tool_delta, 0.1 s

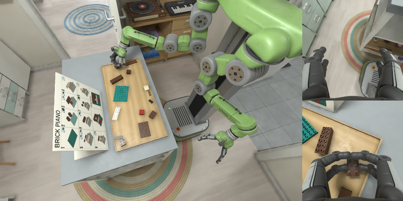R -270 790 736, -45 77 -45, -71 0 70, 0, tips 18 -11 125, 18 3 122, -18 21 131, -18 -21 131. L 356 844 132, -45 84 -31, -55 2 84, 126, tips 18 74 147, 18 -74 147, -18 -74 147, -18 74 147. Base. Camera 835, 1 88 48, 100 -1 0

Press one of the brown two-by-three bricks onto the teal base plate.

R508500491500500500520t500492506i500515509m500497500r500503500 L500500500 B500500500
